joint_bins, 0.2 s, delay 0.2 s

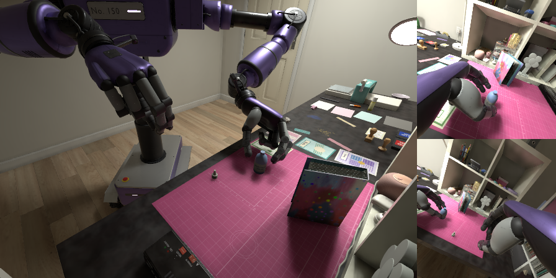R joints 86 5 -84 92 45 -51 56, 737 309 225, 12 32 -94, 69 66 31, 36, tips 26 51 218, 42 113 220, 11 113 219, -18 70 116, -38 68 104. L joints 8 89 -42 131 -7 -66 175, 654 656 65, 76 -20 -62, -26 -97 0, 68, tips 26 -34 218, 42 -129 219, 11 -129 219, -17 -70 116, -37 -69 104. Torso joints 404. Camera 1225 467 487, -84 -1 -54, -3 100 2

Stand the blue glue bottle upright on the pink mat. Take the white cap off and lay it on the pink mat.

128 128 128 128 128 128 128 55 128 128 128 128 128 128 128 128 128 128 128 128 128 128 128 115 130 140 129 128 128 128 103 128 128 128 128 128 128 128 128 128 128 128 128 128 128 128 127
